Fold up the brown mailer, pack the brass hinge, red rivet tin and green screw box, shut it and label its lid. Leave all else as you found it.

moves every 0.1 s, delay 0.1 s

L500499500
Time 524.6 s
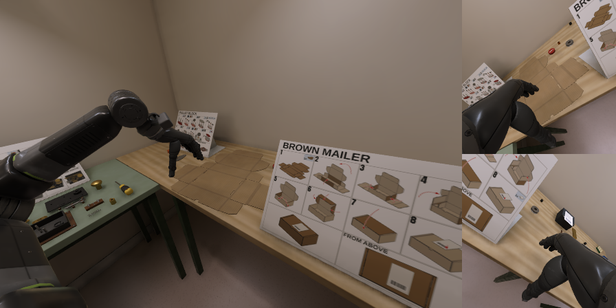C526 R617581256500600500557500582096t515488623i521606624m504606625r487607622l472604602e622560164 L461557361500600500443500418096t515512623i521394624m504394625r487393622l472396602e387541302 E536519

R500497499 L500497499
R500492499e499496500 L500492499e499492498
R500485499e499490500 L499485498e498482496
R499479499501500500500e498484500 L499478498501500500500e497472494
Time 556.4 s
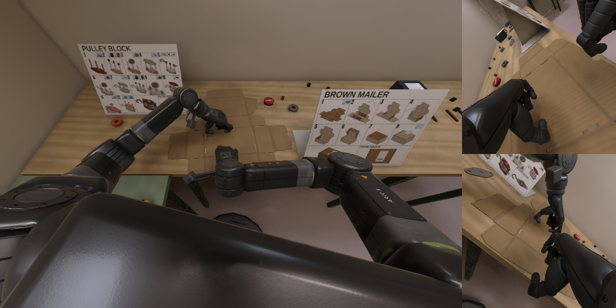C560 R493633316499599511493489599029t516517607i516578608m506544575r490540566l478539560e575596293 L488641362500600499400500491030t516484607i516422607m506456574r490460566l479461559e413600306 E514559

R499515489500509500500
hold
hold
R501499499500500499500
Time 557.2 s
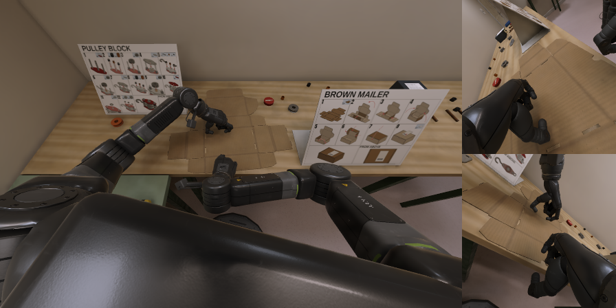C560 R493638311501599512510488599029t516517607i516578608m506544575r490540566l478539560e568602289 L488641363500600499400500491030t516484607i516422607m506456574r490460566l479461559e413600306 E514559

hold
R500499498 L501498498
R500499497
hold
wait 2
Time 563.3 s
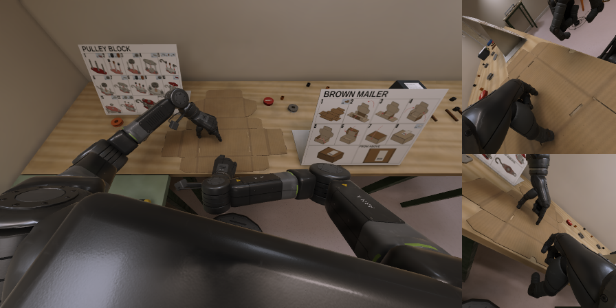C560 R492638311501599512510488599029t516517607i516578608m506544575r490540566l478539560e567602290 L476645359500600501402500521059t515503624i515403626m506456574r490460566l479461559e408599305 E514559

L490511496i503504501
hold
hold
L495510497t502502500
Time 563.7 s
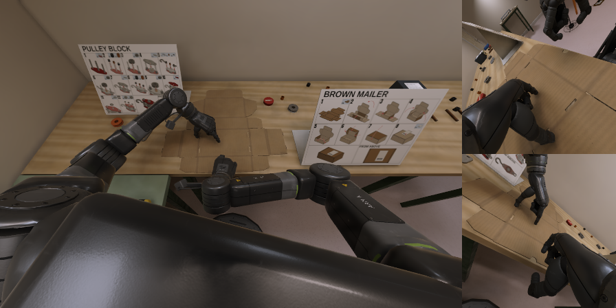C560 R492638311501599512510488599029t516517607i516578608m506544575r490540566l478539560e568602290 L475645359501600501403500524062t515506624i515401625m506456574r490460566l479461559e408598305 E514559

hold
hold
hold
Lt503503499
hold
hold
hold
hold
hold
Lt504502500
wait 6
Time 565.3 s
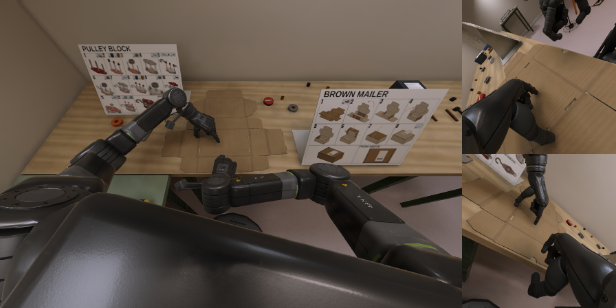C560 R492638311501599512510488599029t516517607i516578608m506544575r490540566l478539560e568602290 L474645359501600501403500524063t516506623i515401625m506456574r490460566l479461559e408598305 E514559

hold
hold
Lt503503499
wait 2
Lt504502500
Lt503501500
hold
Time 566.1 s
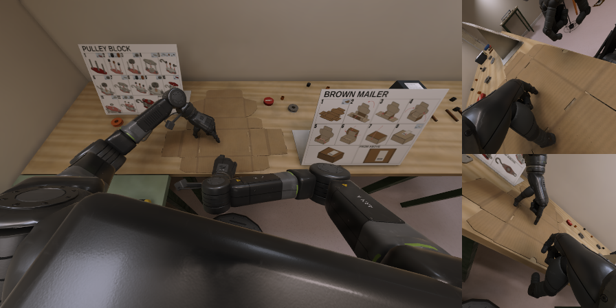C560 R492638311501599512510488599029t516517607i516578608m506544575r490540566l478539560e568602290 L474646359501600501403501524065t517508622i515400625m506456574r490460566l479461559e408598305 E514559

Li502507502
hold
hold
L497510497499501501500
hold
Li502506501
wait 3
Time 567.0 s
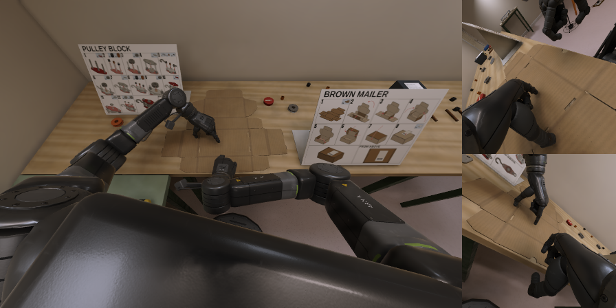C560 R492638311501599512510488599029t516517607i516578608m506544575r490540566l478539560e568602290 L474646359501600501403501525065t517508622i515400625m506456574r490460566l479461559e408598305 E514559

hold
Li502507502
Li502508502
hold
hold
Lt502500500i502509502
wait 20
Li503509502
hold
hold
hold
hold
hold
hold
hold
L500492498499500501500i502509502
L507475500500498501500
L528469507501494502500t499502501i501506501
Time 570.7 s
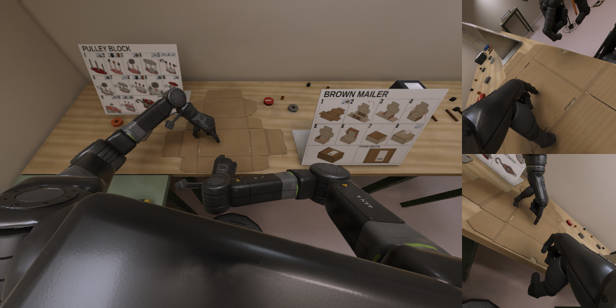C560 R492638311501599512510488599029t516517607i516578608m506544575r490540566l478539560e568602290 L474645358501600500403500524064t518508622i517403626m506456574r490460566l479461559e408598305 E514559

L549477513500490504500t497503501i498490498
L565487518500487505500t497503501i498487497
L568492520500485506500t498502500i498488497
L567495520500485506500
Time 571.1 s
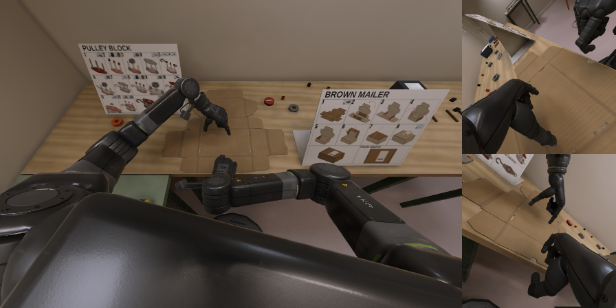C560 R493638311501599512510488599029t516517607i516578608m506544575r490540566l478539560e569602289 L491636363496600500401496512069t516511623i516399625m506456574r490460566l479461559e419597313 E514559

L567495521500484505500
L567495521501484505500
L564498519501485505500
L549512514501489504500
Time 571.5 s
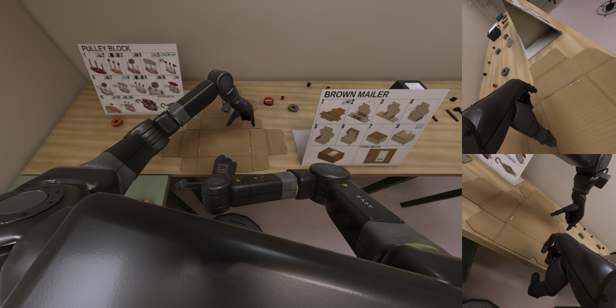C560 R493638311501599512510488599029t516517607i516578608m506544575r490540566l478539560e568602289 L517635372488599498401488491072t515512623i515395624m506456574r490460566l479461559e443594322 E514559

L529526508501494502500
L512527503501497501500
L502517500
L495508496
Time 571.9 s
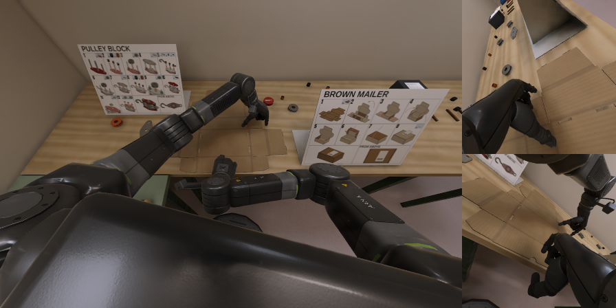C560 R492638311501599512510488599029t516517607i516578608m506544575r490540566l478539560e567602289 L530642376485599496403484481072t515512623i515394624m506456574r490460566l479461559e458592323 E514559

L492502491
L491499487
L492499484e482506497
L492500483
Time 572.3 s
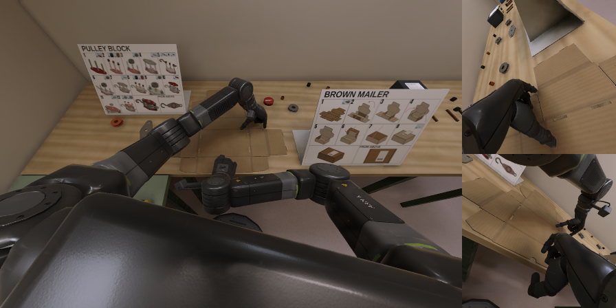C560 R492638311501599512510488599029t516517607i516578608m506544575r490540566l478539560e568602289 L528644373485599497403485480072t515512623i515394624m506456574r490460566l479461559e454595321 E514559

L492500483
L492500483
L493499483
L493500483
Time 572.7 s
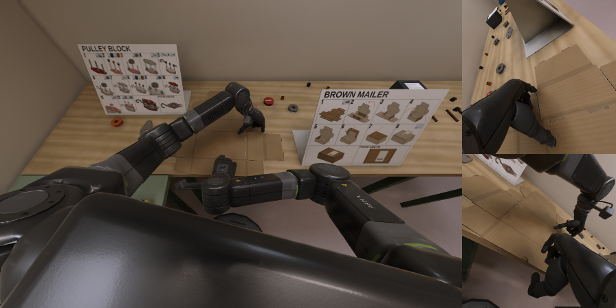C560 R492638311501599512510488599029t516517607i516578608m506544575r490540566l478539560e568603289 L525644367485599497403485480073t515512623i515393623m506456574r490460566l479461559e448598319 E514559

L493500483i501502501
L492500483
L492499483
L492499483
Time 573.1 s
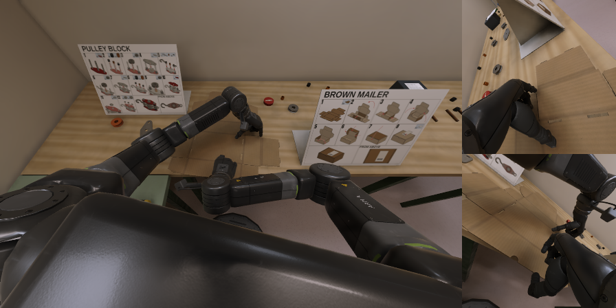C560 R492638311501599512510488599029t516517607i516578608m506544575r490540566l478539560e568603289 L522644361485599497403485480073t515512623i515394623m506456574r490460566l479461559e442601317 E514559

L494499484
L496500489
hold
L500499499
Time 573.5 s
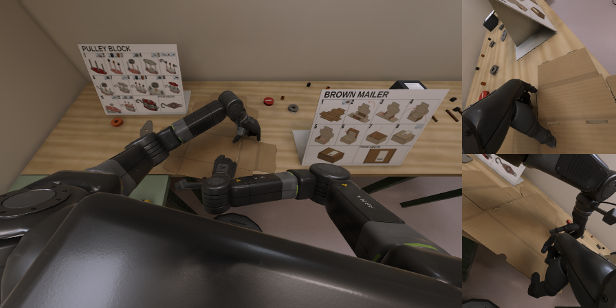C560 R493638311501599512510488599029t516517607i516578608m506544575r490540566l478539560e568602289 L520644355485599497403485480072t515512623i515394624m506456574r490460566l479461559e438603315 E514559

hold
hold
L497499499
L494499499
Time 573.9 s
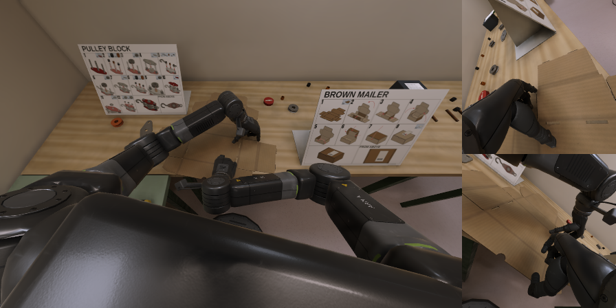C560 R493638311501599512510488599029t516517607i516578608m506544575r490540566l478539560e568602289 L520644355485599497403485480072t515512623i515394624m506456574r490460566l479461559e437602315 E514559

L495500500
L498497501
L494485501500502500500
L484474500500504499500
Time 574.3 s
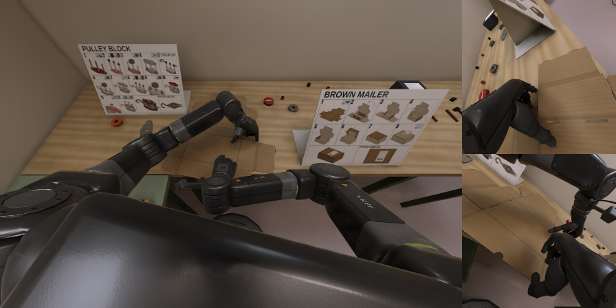C560 R493638311501599512510488599029t516517607i516578608m506544575r490540566l478539560e568602289 L518644355485599497403485480072t515512623i516394624m506456574r490460566l479461559e436602315 E514559

L465478500500508497500i499500500
R500501499 L447490499500512495500
R498511498500501500500 L437499499500514494500i500499500
R496521498 L435500500500515494500
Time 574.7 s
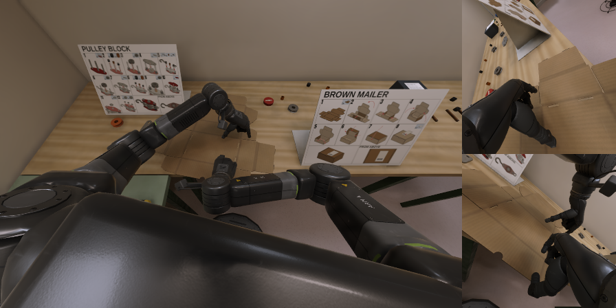C560 R492639311501599512510488599029t516517607i516578608m506544575r490540566l478539560e568603289 L502637356489599499401489493072t515512623i515395624m506456574r490460566l479461559e419599312 E514559

R497518498 L437501500499515494500
L440503500499515495500
L450511499500513496500
R502499499 L461519500500510497500
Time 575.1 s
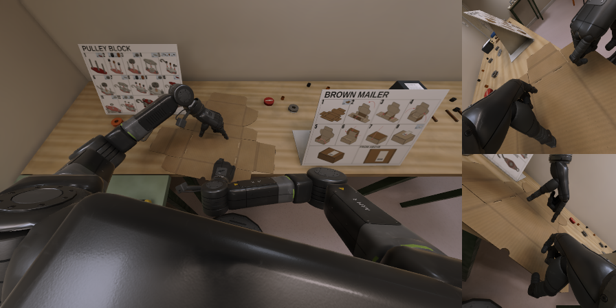C560 R492645311501599512510488599029t516517607i516578608m506544575r490540566l478539560e568605287 L481638356497600500401497511072t515512623i516396624m506456574r490460566l479461559e407596306 E514559

L480521499
L493517500
L500515499
L501513499
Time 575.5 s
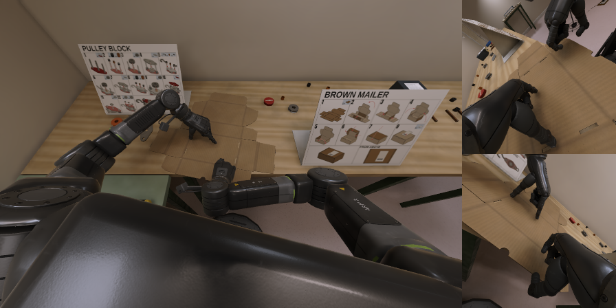C560 R492645311501599512511488599029t516517607i516578608m506544575r490540566l478539560e568605287 L470645356500600500402500520071t515512623i516396624m506456574r490460566l479461559e403596302 E514559

L500511499
Li499498499
Lt500498501
hold
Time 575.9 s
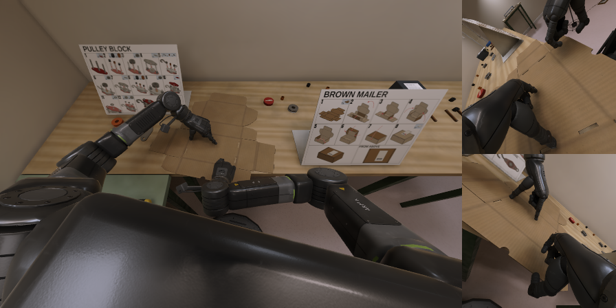C560 R492645311501599512511488599029t516517607i516578608m506544575r490540566l478539560e567605288 L470646357501600501402500520073t515514622i515396624m506456574r490460566l479461559e403597303 E514559

Lt500497501
Li500497499
hold
R501500503
Lt500497501
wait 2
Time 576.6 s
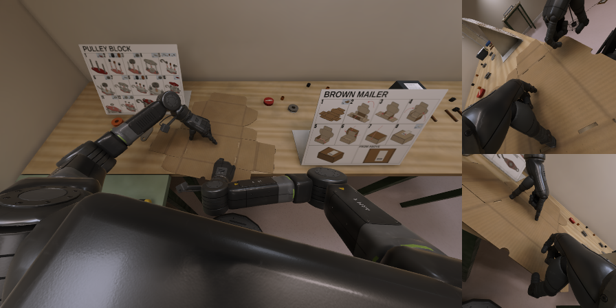C560 R492645311501599512511488599029t516517607i516578608m506544575r490540566l478539560e568605288 L470646357500600501402500520073t515513623i515394624m506456574r490460566l479461559e403596303 E514559

R502506501500501500500e501500500
R503513501e502502498
R503515502e503503497
R502511502e502502498
R502505504
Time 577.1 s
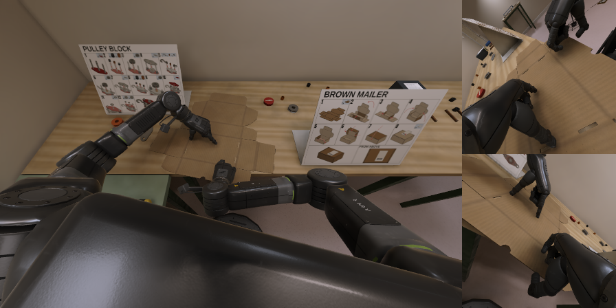C560 R492649311502599512511488599029t516517607i516578608m506544575r490540566l478539560e568606287 L470646357500600501402500520073t515513623i515394624m506456574r490460566l479461559e403596303 E514559

R502502505
R502500506
R502500506
R502500507
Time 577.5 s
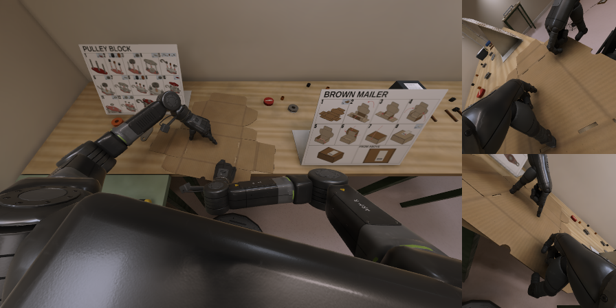C560 R493650313502599512511488599029t516517607i516578608m506544575r490540566l478539560e568605287 L470646357500600501402500520073t515513623i515394624m506456574r490460566l479461559e403596303 E514559

R503499507i500499500 Lt500497501i500499500
R503498506i500499499
R502496505502500500500t499501499
R501493504510500499500
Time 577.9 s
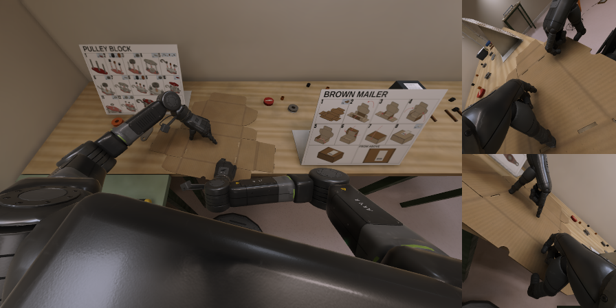C560 R493650314501599512511488599030t517515607i516577608m506544575r490540566l478539560e569605288 L470646357500600501402500519073t515512623i515394623m506456574r490460566l479461559e403596303 E514559

R501490502518500498500t499502499i500501500
R501487501521500498500 Lt500496501i501500500
R501486502519501499500
R501484505512501499500e497505496 Li502500500
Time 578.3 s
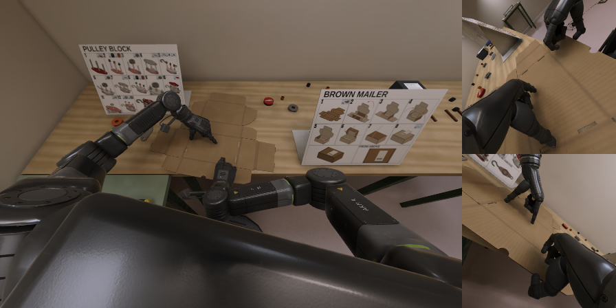C560 R493647315504595531510469595030t516515607i516577607m506544575r490540566l478539560e567605288 L470646357500600501402500519073t515512623i514394623m506456574r490460566l479461559e403596303 E514559

R502482508e501507493 L501510499499501500500i502501501
R503480512498500500500t501503498e505506494
R503479517493500502500 Li503501501
R504480523488500502500 Li503501501
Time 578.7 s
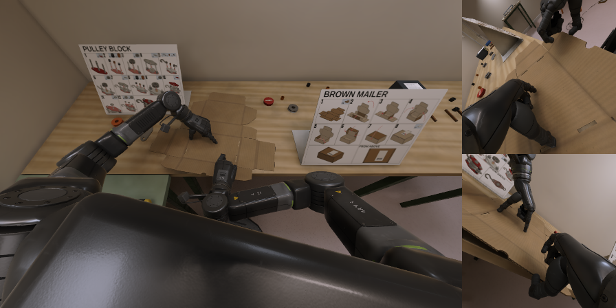C560 R494640317505592539510461591030t515515608i516577607m506544575r490540566l478539560e567607286 L470646357500600501402500519073t515513623i514394623m506456574r490460566l479461559e403596303 E514559

R505482529485500502500t502503498
R506487534485500502500e507484513 Li504501501
R508493537486501502500e507482514
R509502539489501501500t503501499e507485511 Li504502501
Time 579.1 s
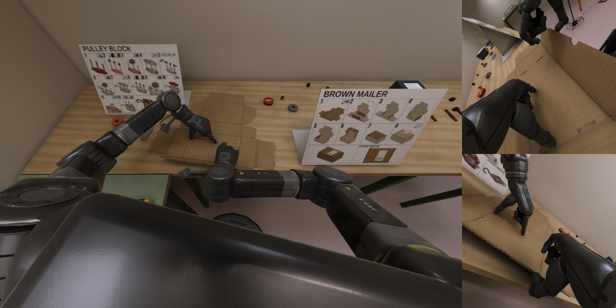C560 R495633325502598521510478597028t515518606i516577607m506544575r490540566l478539560e570603290 L470646358500600501402500519073t515513623i514394623m506456574r490460566l479461559e403597303 E514559

R508510537493501501500e505491506 Lt501495502
R507512533 Li504502501
R507512528t500499500
R506513521500500500500t499499500
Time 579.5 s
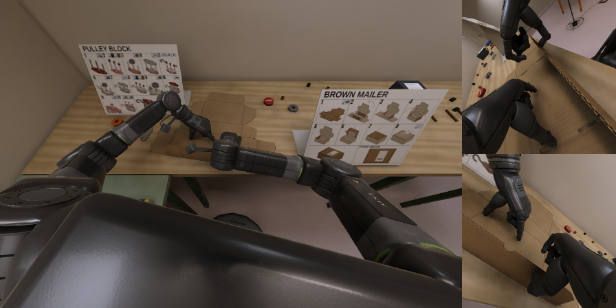C560 R497635337501599510512490599027t518518606i516577607m506544575r490540566l478539560e572599292 L470646357500600501402500519073t516513623i515393623m506456574r490460566l479461559e403596302 E514559

R505512515t499498500 Lt499495501i504503501
R504509509t498499500
R503504503t498499500
R501495492t498499500 Lt499494502i504505502
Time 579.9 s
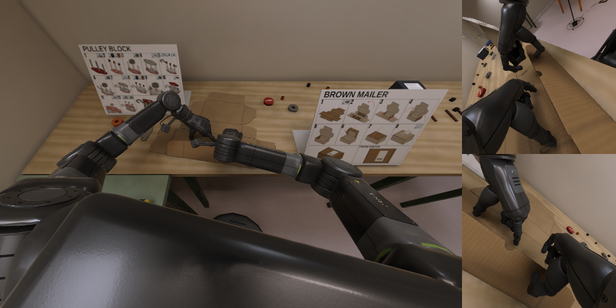C560 R499639344501599510512490599029t518517606i516577607m506544575r490540566l478539560e572599292 L470646357500600501402500519074t516513623i515393623m506456574r490460566l479461559e403596303 E514559

R499488483t498499500 Li504507503
R496485475 Li504508503
R496488470e500502499 Li504510503
R506496470500498500500 Lt499493501i504511503
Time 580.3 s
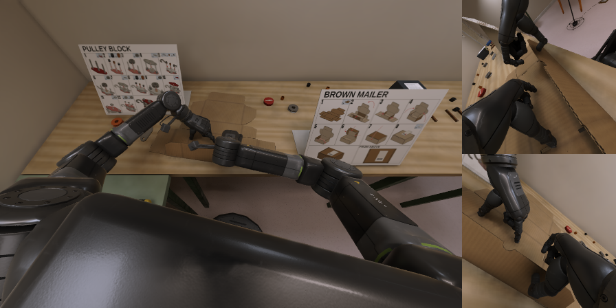C560 R498635338501599510512490599030t516516607i516577607m506544575r490540566l478539560e572599291 L470646357500600501402500519073t516513623i515394623m506456574r490460566l479461559e403596302 E514559

R518504472499497500500 Li503512503
R526510474499496500500 Li503513504
R528511474499496500500 Lt498492502i503514504
R528512474499495500500
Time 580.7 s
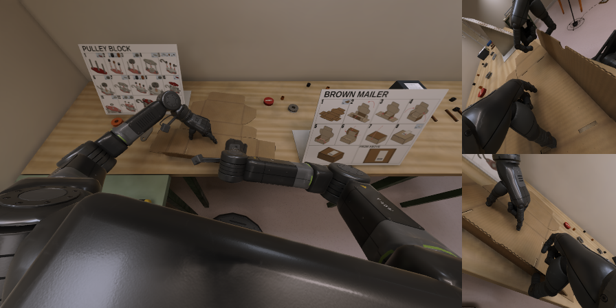C560 R503636326501599510508490599030t516516607i516577607m506544575r490540566l478539560e579601288 L470646357501600501402500519073t516513622i516394623m506456574r490460566l479461559e403596302 E514559

R526510478499495500500 Lt498494501
R523500500499490500500 Lt498494501
R518490523499483500500
R507485538499475500500
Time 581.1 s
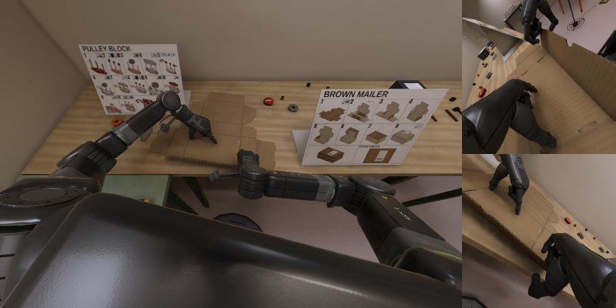C560 R513639319500600509499491600030t515516607i516577607m506544575r490540566l478539560e592602281 L470646357501600501402501519073t515513622i516395624m506456574r490460566l479461559e403597303 E514559

R493487538499468500500
R480490532500463500500t501501500
R471492525501461501500t501501500 Li502513503
R465497516500458501500e492470524
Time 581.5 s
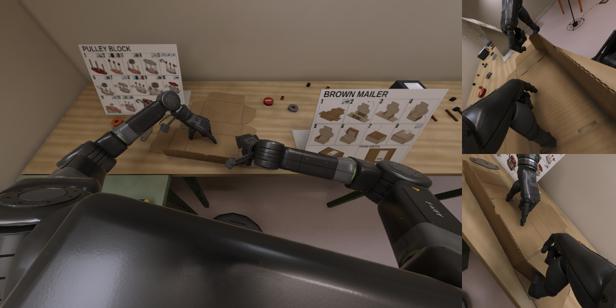C560 R512635333497600507459492591030t515516607i516577607m506544575r490540566l478539560e600590286 L470646357501600501402501519073t515513622i516395624m506456574r490460566l479461559e402596302 E514559

R462502509500456501500e485468527 Lt498494501
R463506503500459501500t501501499
R465510497500464501500
R469513493500469501500 Lt497494501
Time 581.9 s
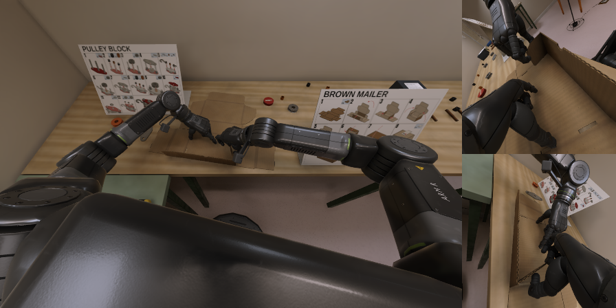C560 R497635337493600505416492554029t516516607i516577607m506544575r490540566l478539560e594578296 L470646357501600501402501519072t515513622i516396624m506456574r490460566l479461559e402596302 E514559

R478514491500474501500
R502503495500484501500
R523487501
R525467504
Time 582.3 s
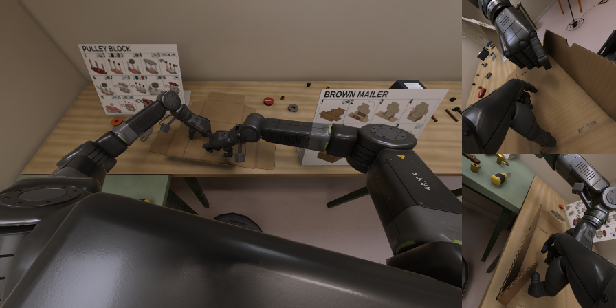C560 R489639334491600502403491521029t516517606i516577607m506544575r490540566l478539560e587576300 L470646357501600501402501519072t515513622i516395624m506456574r490460566l479461559e403596302 E514559

R514455504
R514455511e513474501 Li501513503
R522465519500501500500
R519480517
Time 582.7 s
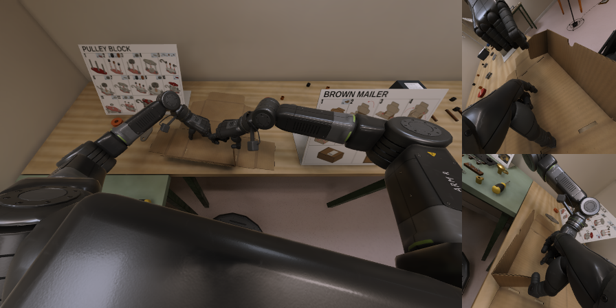C560 R497624337491600502403491520029t516517606i516577607m506544575r490540566l478539560e594568299 L470646357501600501402501519072t515513622i516396624m506456574r490460566l479461559e403596302 E514559

R509492508
hold
hold
hold
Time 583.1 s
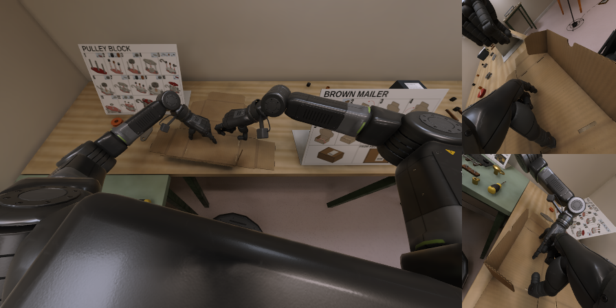C560 R502619341491600502403490521029t516517606i516577607m506544575r490540566l478539560e597565299 L470646357501600501402501519072t515513622i515396624m506456574r490460566l479461559e402596302 E514559

hold
R500500500
R500500499
hold
R500500500
hold
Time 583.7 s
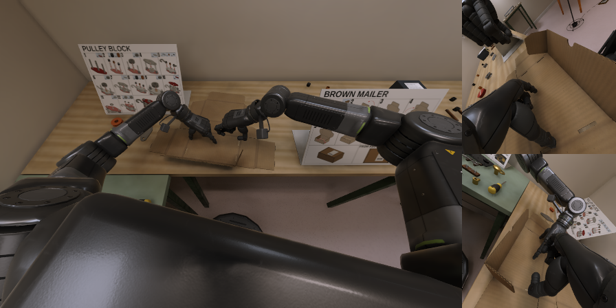C560 R502619341491600502403491521029t516517606i516577607m506544575r490540566l478539560e597565299 L470646357501600501402501519072t515513622i515396624m506456574r490460566l479461559e403596302 E514559

Li502513503
R501500501
R514501512500502501500
R532502529500503501500
R547504541500504501500
R548506543500503502500
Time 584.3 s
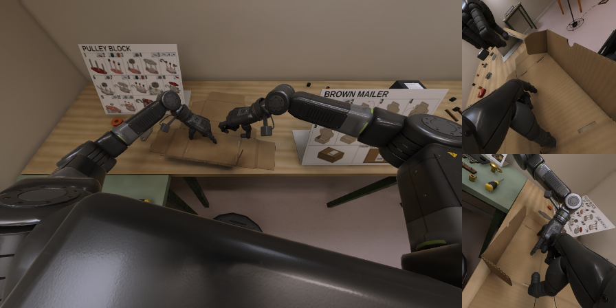C560 R507620346490599503403490523029t516517606i516577607m506544575r490540566l478539560e599566297 L470646357501600501402501519072t515513622i515396624m506456574r490460566l479461559e403596303 E514559

R544517539500503502500e501513495
R537532533500503501500e494518498
R524548522e488525498
R512558511e484531498
